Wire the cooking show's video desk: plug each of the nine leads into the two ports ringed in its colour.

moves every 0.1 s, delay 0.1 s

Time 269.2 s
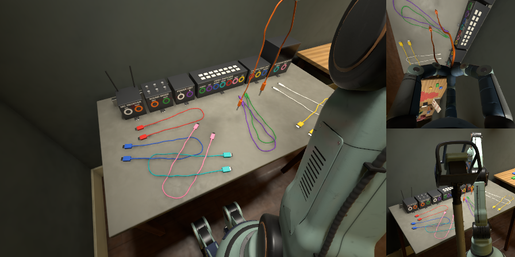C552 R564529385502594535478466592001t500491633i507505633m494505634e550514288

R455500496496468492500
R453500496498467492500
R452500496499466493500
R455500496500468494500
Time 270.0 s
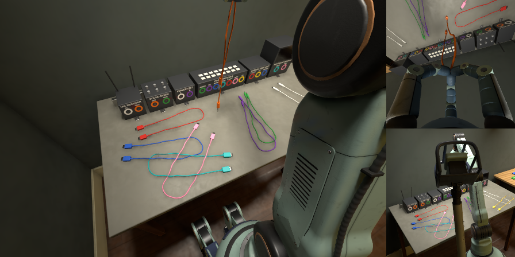C552 R525532382494596528408484535001t500491633i507505633m494505634e542515289

R482518498495484496500
R493517498494487496500
R504517497494491496500
R515522497492494497500
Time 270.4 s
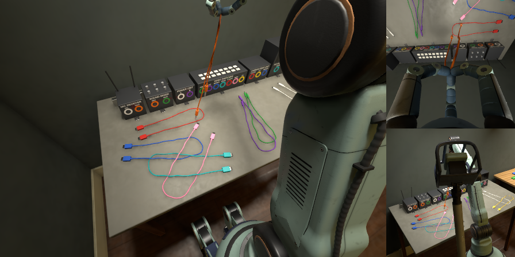C552 R520539380495598519401492514001t500491633i507505633m494505634e539516291

R523526497491497497500
R530529497490499497500
R536530497490499497500
R541531496493500498500
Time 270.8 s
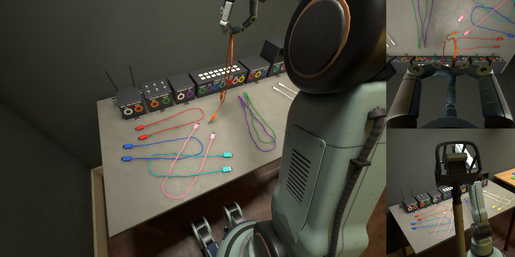C552 R531551378498600505401498510001t500491633i507505633m494505634e541517293

R544533496496500499500
R546535494498500499500
R548538495
R547541495
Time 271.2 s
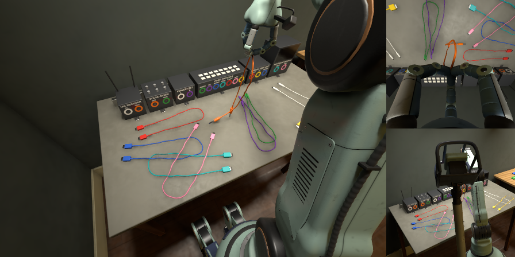C552 R551566376499600499401499510001t500491633i507505633m494505634e545515290

R546544495
R546547495
R546548496
R545548496
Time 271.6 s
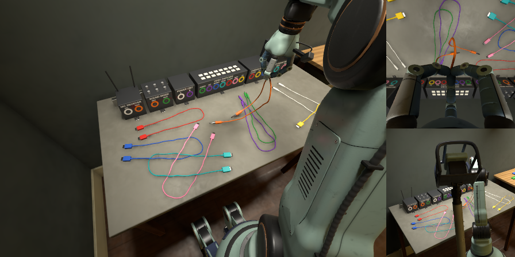C552 R571586374499600499401499510001t500491633i507505633m494505634e549514289

R545548496
R543548496
R541548496
R539547496
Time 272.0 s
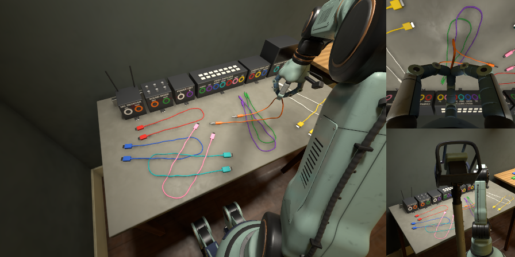C552 R590607372499600499401499510001t500491633i507505633m494505634e556517295

R537546496
R535545497
R532543497
R527538497
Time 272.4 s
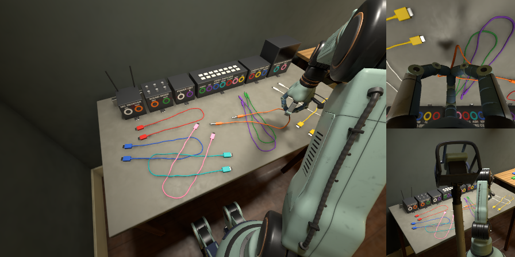C552 R608630370499600499401499510001t500491633i507505633m494505634e567525305

R522532497
R517526498
R514522499
R512520499
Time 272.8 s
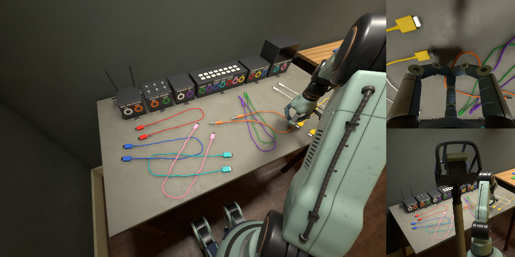C552 R615641369499600500401499510001t500491633i507505633m494505634e572530309

R510518499
R506511499
R502503500
hold
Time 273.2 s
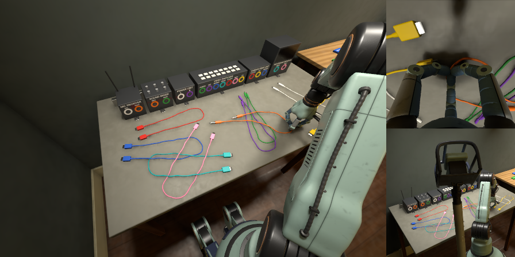C552 R619647368499600500401499510001t500491633i507505633m494505634e575534312

hold
hold
hold
hold
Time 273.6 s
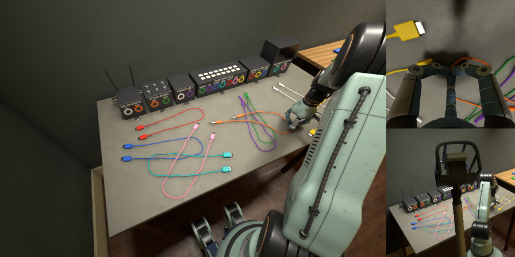C552 R619647369499600500401499511001t500491633i507505633m494505634e575533312

hold
R500501500t500506496i493495494m506496494
Rt500500498i500499497m499499497
R500499500t500493499i507503499m492503499
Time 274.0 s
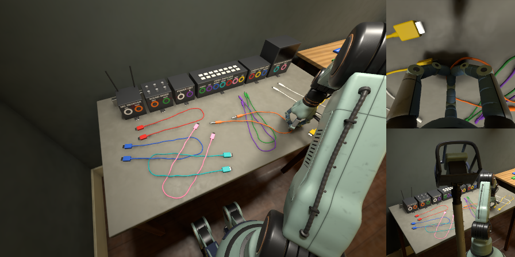C552 R619647369499600500401499511001t500491633i507505633m494505633e576533312

R500494500t500490500i509504500m490505500
R500486500t500490500i510505501m490505501
R499478500t500495500i505503500
R495472501500499501500t500499500i502501500m498501500
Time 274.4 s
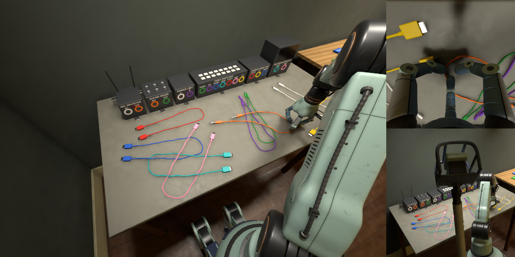C552 R619643369499600500401499511021t500481633i516509633m485509633e575532311

R488471502
R475479503500497502500
R462489505500496504500
R449493508500494506500
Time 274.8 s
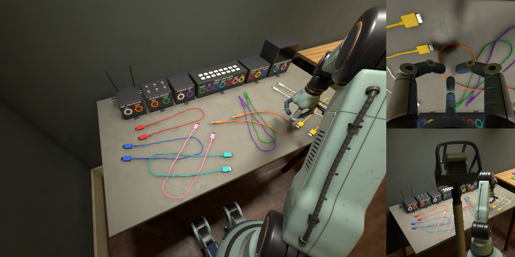C552 R611633370497600500400497507022t500481633i517509633m483510633e570527307

R440493509500493507500
R436492509500493507500
R434492509500493507500
R435493509499493508500
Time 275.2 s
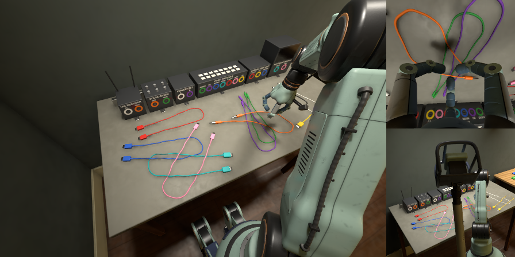C552 R584630374488599499401488497022t500481633i517509633m483510633e561524305

R436494509499493508500
R437497509500493507500
R439501509500494506500
R447512508500497504500
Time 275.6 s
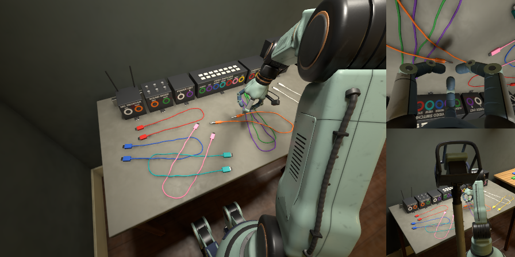C552 R556628377479598497403479487022t500481633i517509633m483510633e553523305

R455522507500499503500
R468521505500499502500
R481515503
R492507501
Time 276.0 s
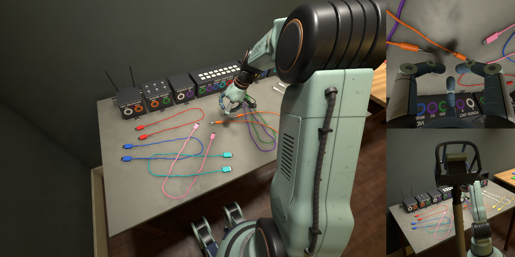C552 R539635380476597496404476485022t500481633i517509633m483510633e547526309

R498502500
hold
hold
Rt500513506
Rt500517501
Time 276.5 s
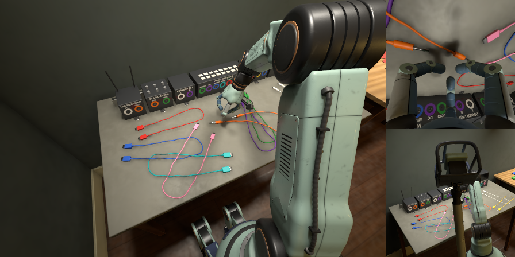C552 R537636380476597496404475485022t500481633i517509633m483510633e546527310

Rt500523491
Rt500526481
Rt500524479
Rt500521478
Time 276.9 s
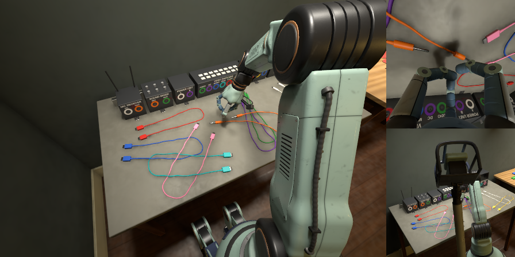C552 R537636380476597496404475485015t500509624i517509633m483510633e546527310

Rt500515482
hold
hold
R500505497500501500500
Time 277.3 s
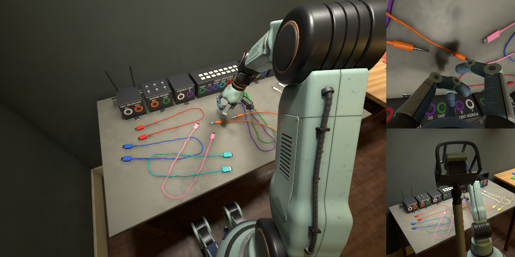C552 R537636380476597496404475485028t500528603i517509633m483510633e546527310

R501512493500502500500
R501520489500503500500
R501524487500504500500
R501523491
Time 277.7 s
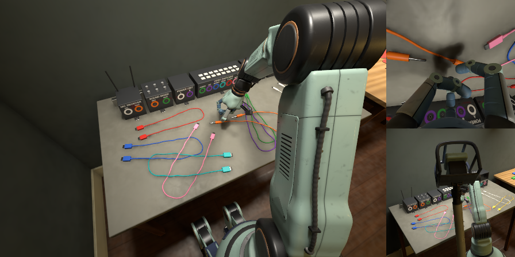C552 R538643376475597497404475488028t500528602i517509633m483510633e546527310

R500519496
R500512499
R500507500
Rt500500499
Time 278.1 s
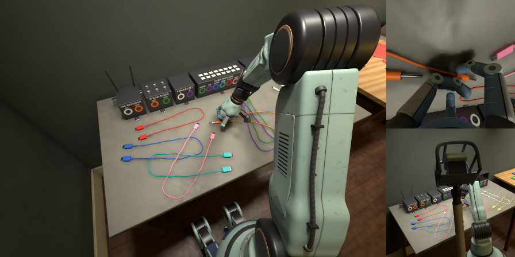C552 R538650375475597497404475490028t500528602i517509632m484510632e547529312

hold
hold
R500500500t500500501
R500499500
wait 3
Ri490494502m510494502
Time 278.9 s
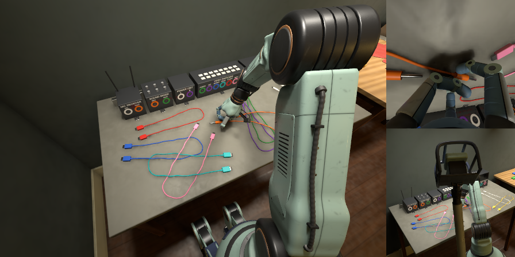C552 R538649375475597497404475490028t500528603i516509632m483510633e546529312

Rt500500499i489494500m511494500
Ri487492495m513492495
Ri485491488m515491488
Ri484492485m516491485
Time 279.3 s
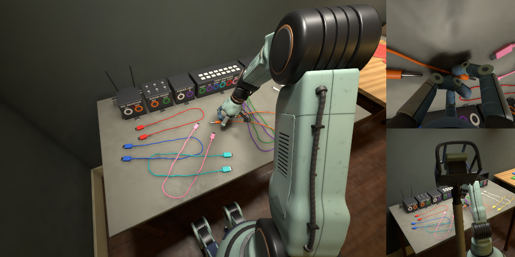C552 R538649375475597497404475490016t500528602i509505633m491505634e547529312

Ri485495487m515495487
Rt500500501i486498490m514498490
hold
hold
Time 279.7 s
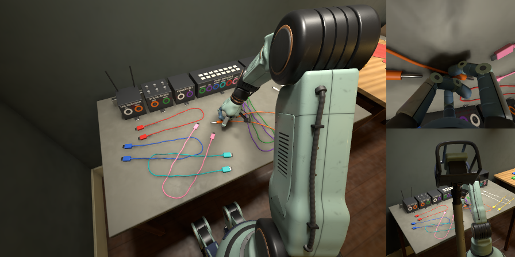C552 R538649375475597497404475490014t500528602i508499629m492499630e547529312

R500495500
R500489500
R500477500
R500466500
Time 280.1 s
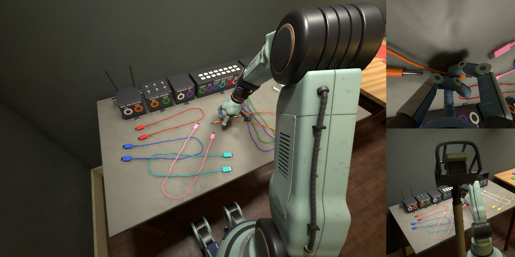C552 R538647375475597497404475490013t500528603i508499629m492499630e546528311

R496459499500502500500
R490459497500504500500
R478468495499509500500
R465481493499514501500
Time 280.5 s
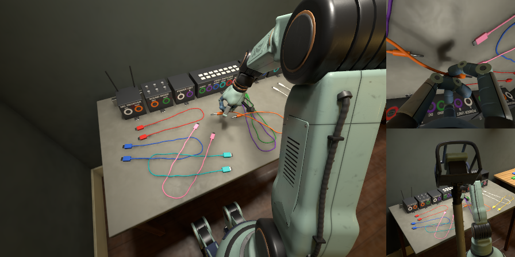C552 R536631374476597498403476492014t500528603i508499629m492499630e545522302

R455491491500518501500
R448497489500520501500
R444500487500522501500
R443500487500523502500
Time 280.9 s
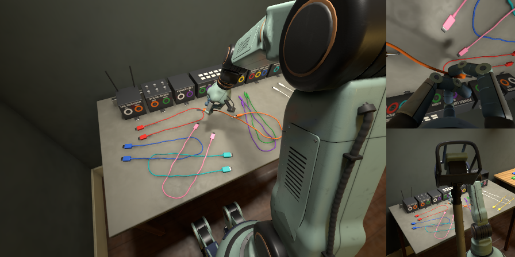C552 R517625371476597504405475518014t500528603i508499629m492499630e540518294

R442500487500523502500
R442500488500524502500
R441500488500524502500
R442500487501524502500
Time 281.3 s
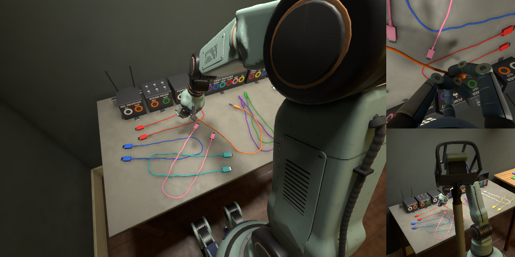C552 R492625365478597513417474549014t500528603i508499629m492499630e534516290

R442500487501524502500
R441499488500524502500
R447500489500521501500
R452502491500519501500
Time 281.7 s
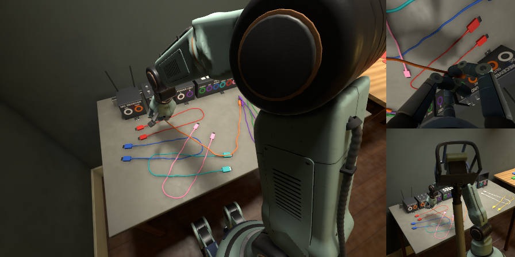C552 R466625360483596521439473575014t500528603i508499629m492499630e525519290

R461509498500515501500
R470519506500511501500
R480526513500506501500
R487528516501502501500
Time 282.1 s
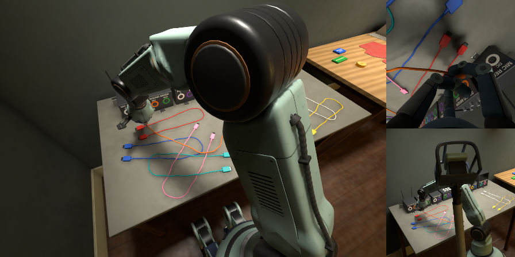C552 R449630359488596525458472586013t500528603i508499629m492499630e514525294

R493521515
R495512512
R498505507
hold
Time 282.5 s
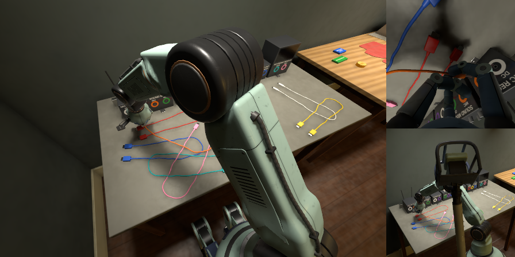C552 R445639365488596526460472587014t500528603i508499629m492499630e508532299

hold
hold
hold
R497499505502500501500
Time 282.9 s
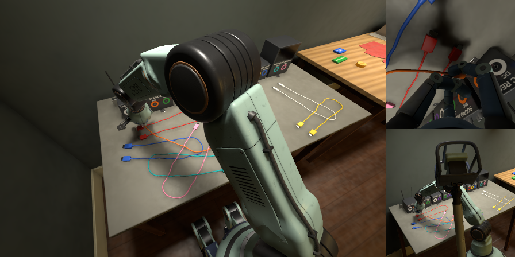C552 R444639366488596526460471587014t500528603i508499629m492499630e508533300

R494497510505500502500
R492497511506499503500
R493498510505499503500
R497500508
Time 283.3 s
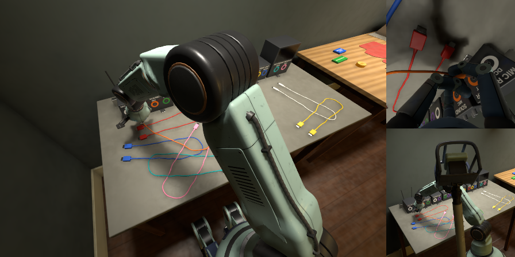C552 R442638370485594532460465584014t500528603i508499629m492499630e507533300

R500502506502500501500
R501503506
R502503505
R500501504
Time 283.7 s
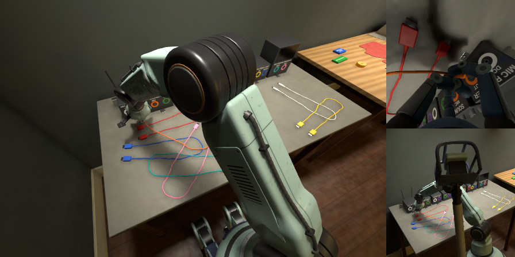C552 R442639373483592534460462584014t500528603i508499629m492499630e507534301

R497499503
hold
R499500501
hold
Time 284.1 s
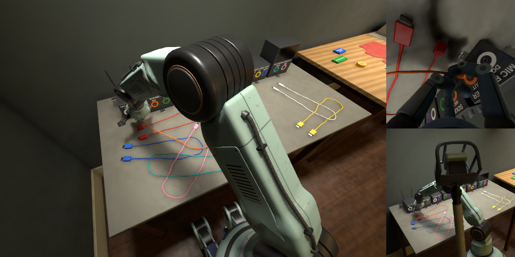C552 R441639374483592534460462584014t500528603i508499629m492499630e506535302

hold
R498500504
R496500508
R495500510
R495499511
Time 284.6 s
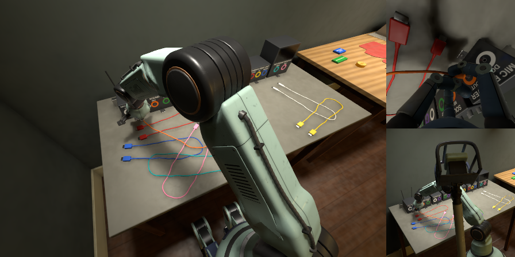C552 R440639376484593534460462584014t500528603i508498629m492498629e506536303

R496501511
R495500510
R495500512
R495501513
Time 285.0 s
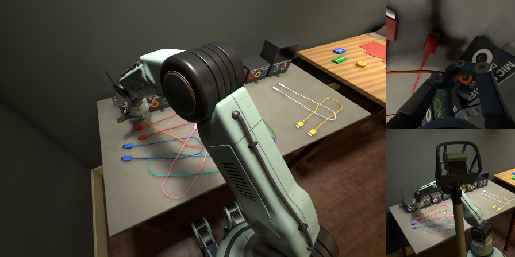C552 R439639379484593534460462584016t500528603i508494627m492494627e504539305

R495502512
R496501510
R498500505t500500499
R500500500
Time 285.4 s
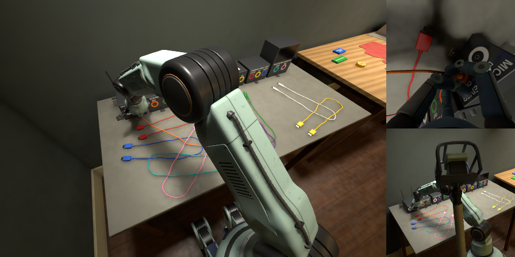C552 R437639382484593534460462584018t500528603i508492626m492492626e503541307

R502500497
R503500495t500500501i486504493m514504493
R502500496
Ri485499490m514499490
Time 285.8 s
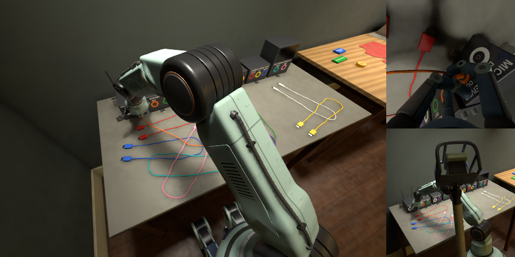C552 R438639380483592534460462583014t500528602i508497629m492497629e504539305

hold
hold
R500500500t500477522i508509504m493511504
R500500501t500454529i512512504m488514504
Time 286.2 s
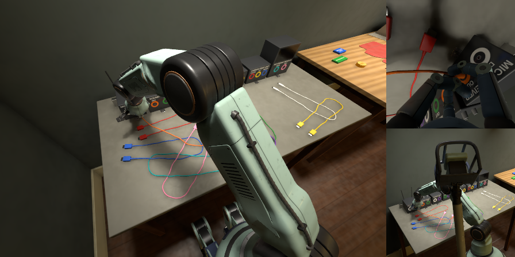C552 R438639379483592534460462584014t500528603i508498629m492498629e504539305

R500500502i514514504m487516504
R499501502t500469513i511513503m488514503
R501504498t500477510i501505501m498504501
R502504495t500479510i497499500m502498500
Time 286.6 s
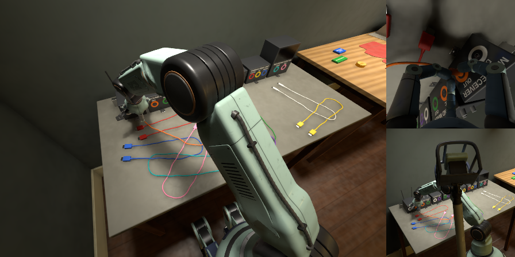C552 R438638380483592534460462583023t500491625i521512634m479514633e504539305

R503498493t500480510i495497499m505496499
R505490490t500482509i497497499
R508480485t500486507
R512473483500501500500m501499500
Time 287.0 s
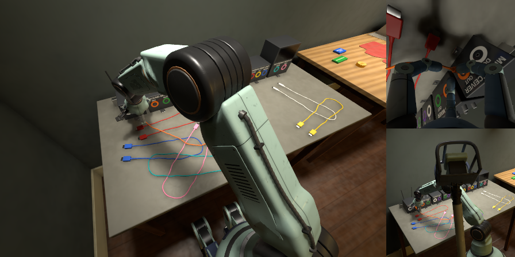C552 R440635376483593534460462584030t500471635i517510633m483510633e506536303

R520476485500504500500t500507499
R530484489499506499500t500512496
R542493493498509499500t500512496
R551498496498512499500
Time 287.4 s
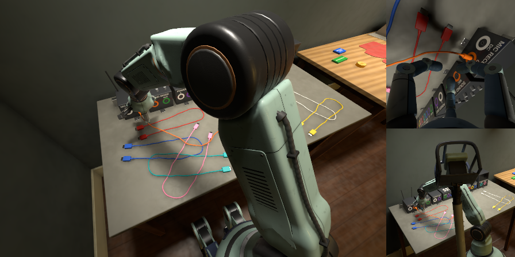C552 R451626371486593535466463586025t500476635i517510633m484510633e514527296

R558500498498513499500
R560500500497514499500
R561500503497515499500
R562500506497515499500
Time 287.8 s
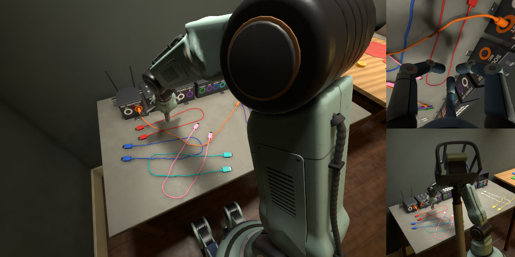C552 R476626370493594534484466593023t500480633i517510633m484510633e524520291

R561500509497515499500
R561500512497516499500
R560500515497516499500
R559500518497516499500
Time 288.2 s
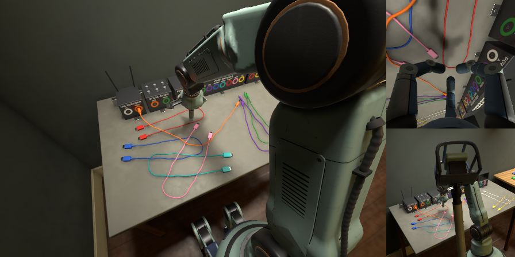C552 R503625374501595530506470595023t500480633i517510633m484510633e532516289

R558500521498516499500
R558501524498516499500
R554500529498516500500
R553501531498515500500
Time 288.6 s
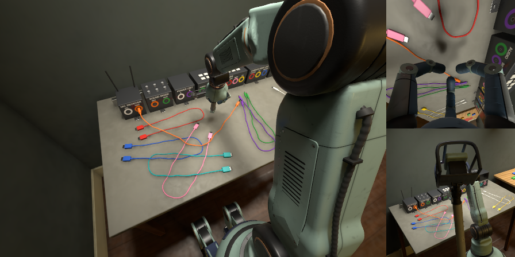C552 R529626384508596525529474592023t500480633i517510633m484510633e537518294

R551505530498514500500
R549510527498512500500
R544518521499507500500
R537523514500503500500
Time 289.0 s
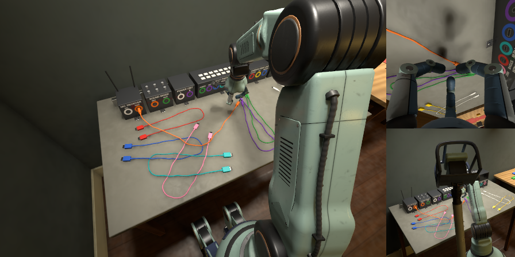C552 R551629396511597520546477586023t500480633i517510633m484510633e543524306

R526520508
R516513504
R507506501501500499500
hold
